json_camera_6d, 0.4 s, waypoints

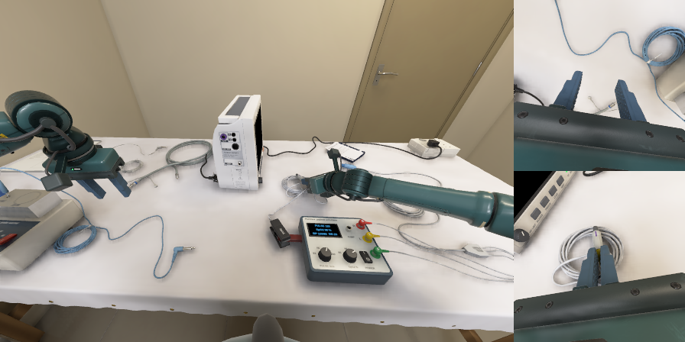R 178 36 635, -34 2 94, 92 -22 34, 6. L -355 52 437, -3 69 72, -99 6 -9, 50. Base. Camera 422, 0 -82 -57
{"right": {"position": [0.178, 0.036, 0.635], "rotation": [-0.215, -0.975, -0.056, 0.916, -0.221, 0.335], "gripper": 0.006}, "left": {"position": [-0.355, 0.052, 0.437], "rotation": [0.105, 0.720, -0.686, -0.994, 0.058, -0.092], "gripper": 0.050}, "base": [0.000, 0.000, 0.000]}

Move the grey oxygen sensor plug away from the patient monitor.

{"right": {"position": [0.187, 0.042, 0.660], "rotation": [-0.201, -0.978, -0.051, 0.926, -0.207, 0.315], "gripper": 0.000}, "left": {"position": [-0.355, 0.052, 0.437], "rotation": [0.105, 0.720, -0.686, -0.994, 0.058, -0.092], "gripper": 0.050}, "base": [0.000, 0.000, 0.000]}
